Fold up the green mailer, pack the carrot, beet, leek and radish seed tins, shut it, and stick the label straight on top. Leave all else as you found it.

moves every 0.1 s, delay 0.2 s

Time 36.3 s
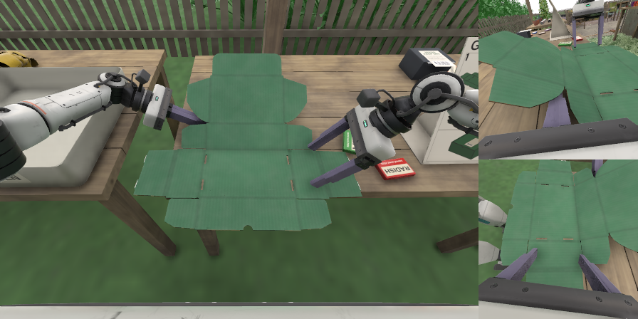C552 R556609326449586503505500600110e631546262 L479611366586550504504501400000e412554293 E500553

R515514499500494499500
R504514500
R500514500
R500518500
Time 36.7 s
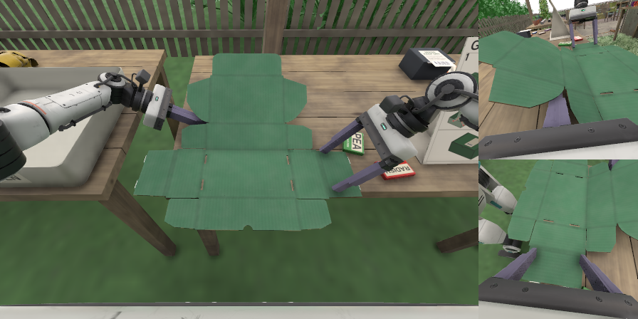C552 R562613326449586499498500600110e631548261 L479611367586550504504501400000e412554293 E500553

R500519500
hold
hold
hold
hold
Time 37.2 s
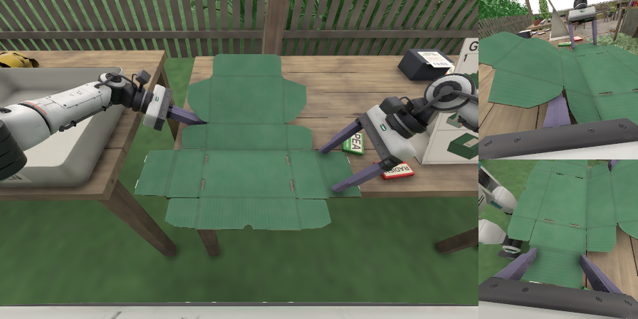C552 R562613327449586499498500600110e631548262 L479611367586550504504501400000e412554294 E500553

L501502504
L501503505
hold
L501501502499500500500
hold
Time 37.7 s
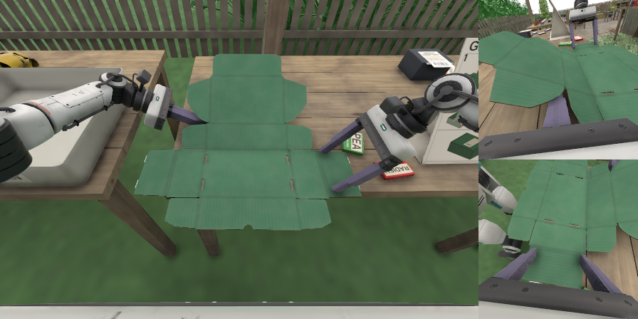C552 R562613327449586499498500600110e631548262 L479612368586550504504502400000e414554294 E500553

hold
L509489496499505500500
L516477490499509500500
L514476484499510500500
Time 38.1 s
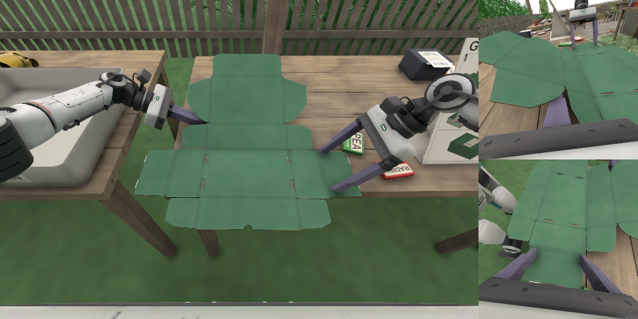C552 R562613327449586499498500600110e631548262 L481609367586550502501501400000e415553295 E500553

L507481479499509500500e488485499
L505485476500508500500e481486495
L505486475500507500500e479488492
L504490475e476491489
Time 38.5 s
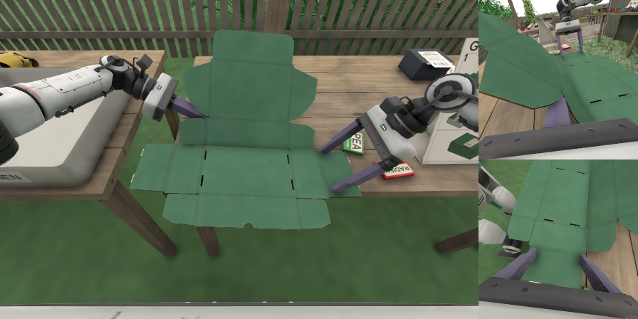C552 R562612327449586499498500600110e631548262 L485599356586550489487501401000e410547294 E500553

L503494475499500500500e471492484
L502500474499495499500e466495479
L501504472499493499500
R500519500500500498500 L502509471499492500500
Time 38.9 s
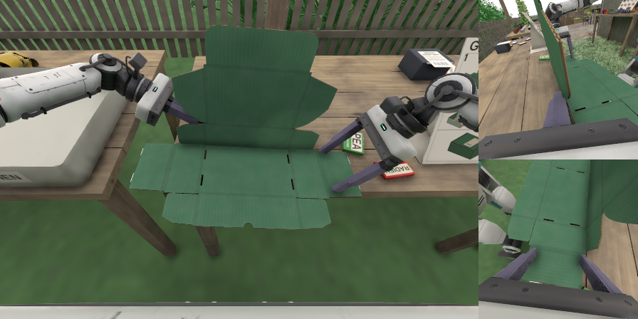C552 R562613327449586498497500600110e631548261 L485596345586550492491501400000e398543287 E500553

L503512473499492500500
L503509482
L501504498
L501498518
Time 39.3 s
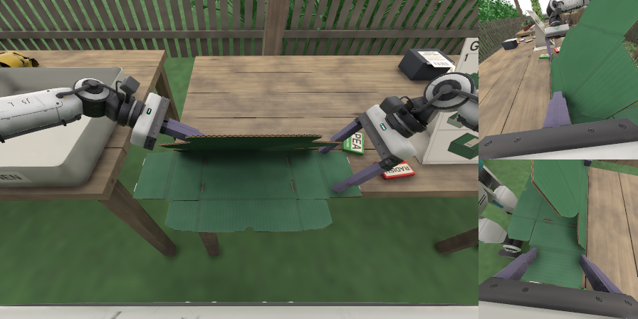C552 R562613327449586498495500600110e631548262 L486599336587550501500501400000e387543278 E500553

L500496535
L494504540
L487515536499499501516
L478519532498497502500
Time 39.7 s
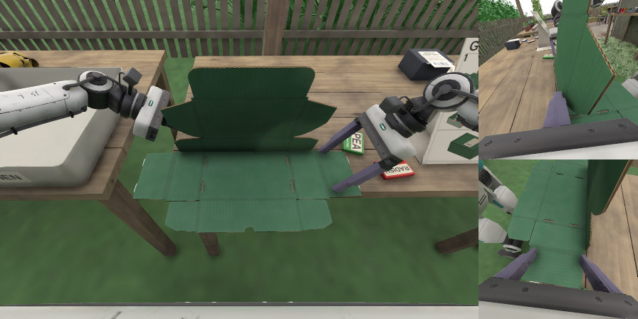C552 R562613327449586498495500600110e631548262 L484599349587550499499500400000e394545284 E500553

L472518529496494504540
L468515525495492506500e507496506
L468514520494492507500
L479508513496494505500
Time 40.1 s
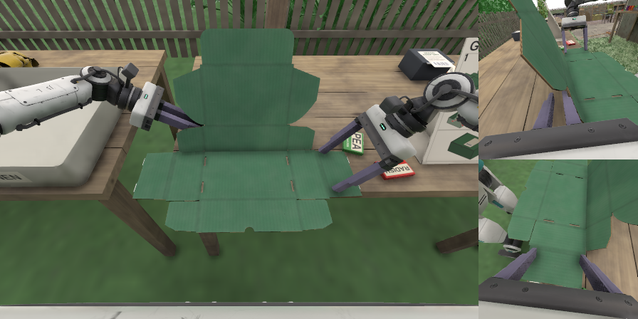C552 R562613327449586498495500600110e631548262 L471606360583555503508494401040e400547288 E500553

hold
L500502502
hold
hold
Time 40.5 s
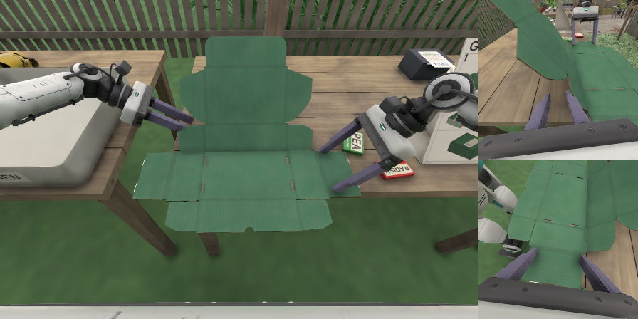C552 R562613327449586498495500600110e631548262 L467607362581558505512492401040e400546289 E500553

hold
hold
L501502501
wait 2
L500502492500503498520
L500501482500505496532
L503501477499506496500
L506499477500506496500
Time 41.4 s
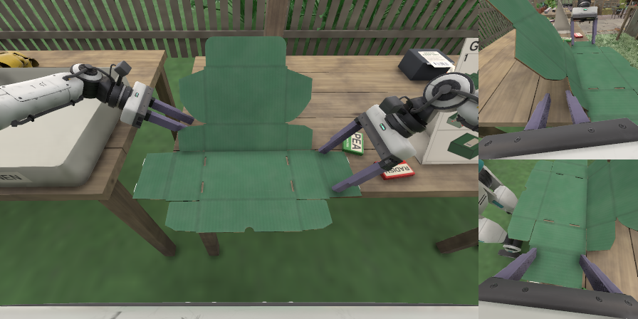C552 R562613327449586498495500600110e631548262 L467607358583556502508492401040e398546287 E500553

L509499477500504495500
L512500478499502495500
L519500482499500494500
L526499487500500493497
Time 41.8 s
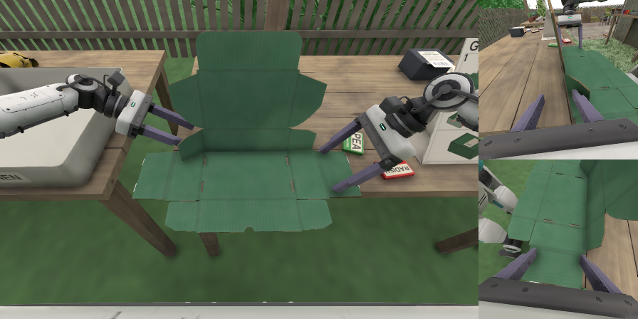C552 R562613327449586498495500600110e631548262 L470607348586550498502492400071e392548282 E500553

L528500492500500495500
L528500497499500498480
L524501500e507499507
Re500501499 L519502501500500500463e506498506
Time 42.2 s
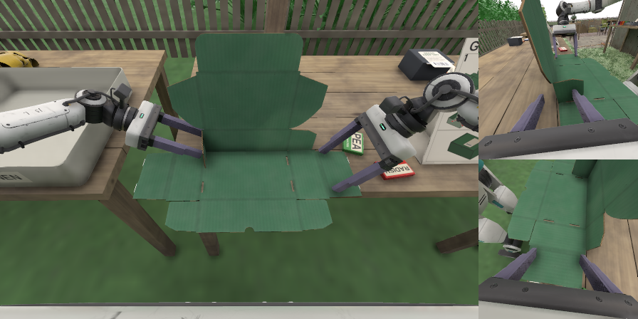C552 R562613327449586498495500600110e631548262 L482606343590544498502491400071e392551281 E500553

L516502500
L513502501500500500488
L509502503
L505502504500500500477
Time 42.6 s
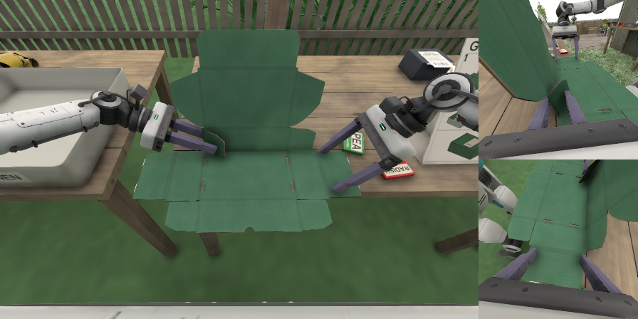C552 R562613327449586498495500600110e631548262 L489606343590543498502492400022e394550283 E500553

L503502505
L502502505
hold
hold
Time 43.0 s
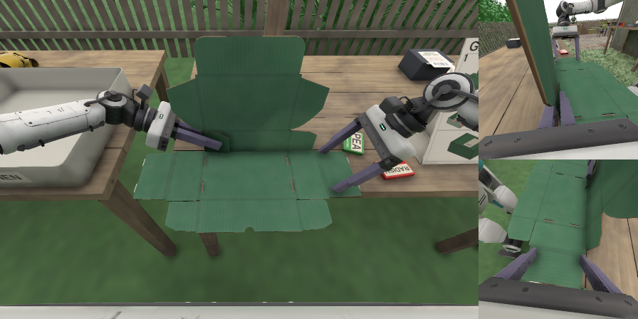C552 R562613327449586498496500600110e631547262 L490606344590543497501492400008e396551284 E500553

hold
R501507500
R501497499 L501502503
R498494496 L496502500
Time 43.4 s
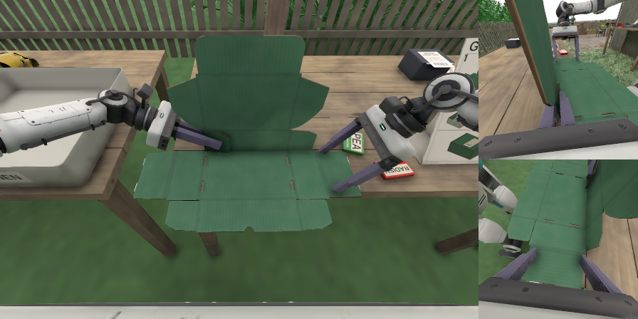C552 R562613326449586498496500600110e631547262 L490606344590543496500491400008e396551284 E500553

R493494493 L489502496500498501500
R492497492500502500500 L485502494
R493500493500502500500 L487502494
R496506496 L492501496
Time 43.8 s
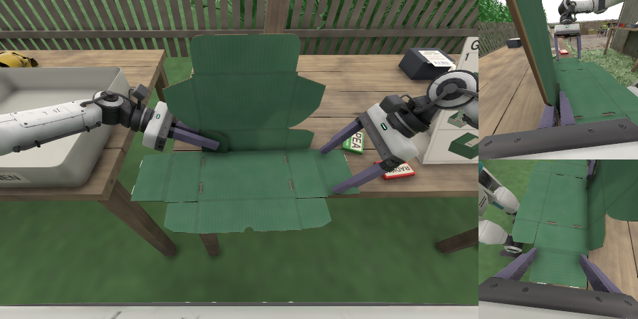C552 R560610323450587499498500600110e632546260 L486606342590543498502491400008e393550281 E500553

R499511498
R500514500
R500515500 L500501500500501500515
R500516500 L501501498
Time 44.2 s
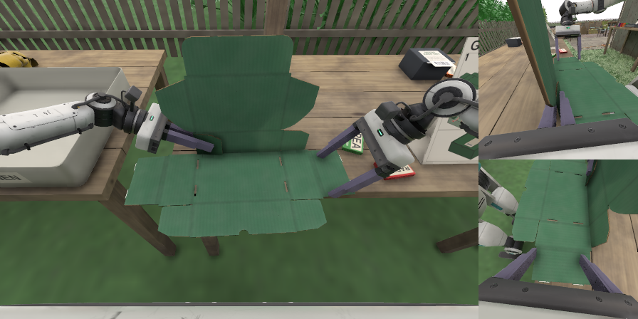C552 R559613323449586499499500600110e632547260 L484606341590543498502491400008e392550281 E500553

L501501495500501500527
L500501494
L497500495
L485499497500500502500
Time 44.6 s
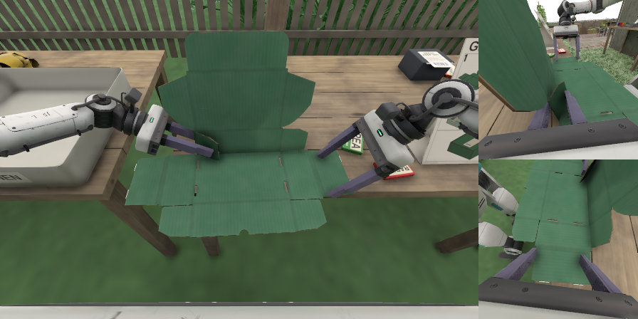C552 R559613323449586499498500600110e632547260 L484606339590543497501491400036e391550280 E500553

L470499500500500504500
L458498501500501505500
R499513500500501499491 L454497498500501506496e485485487
R493500501500504499500 L462497484500500505500
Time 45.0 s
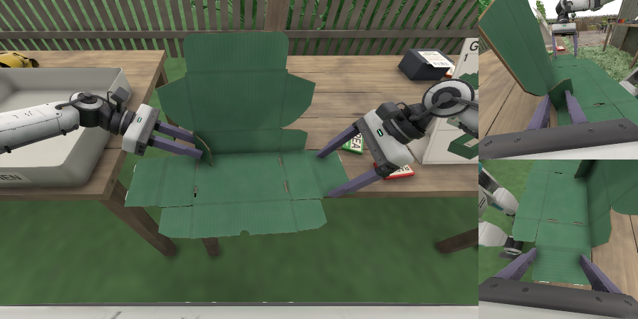C552 R559613323449586499498500600110e632547260 L470605338587549497501492400035e386547276 E500553

R483487501500508499470 L475497468501499502490
R468485502501513500500 L486498457
R459492503501517500460 L493499452502499499484
R455499504500519500463 L499501451502499499500
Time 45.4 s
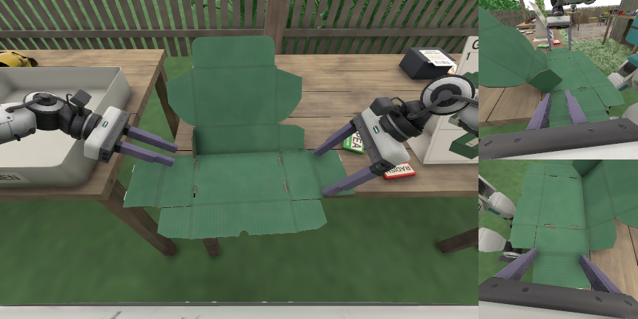C552 R551609323450587504509500600096e631546261 L460604325586552499503493400035e375542262 E500553

R455500503500519500464e486502522 L502502451501499498478
R455500503500519500500 L507503451501499498500
R456500503500519500478 L511505452502499498492
R456500503500519501500 L515506454502499498500
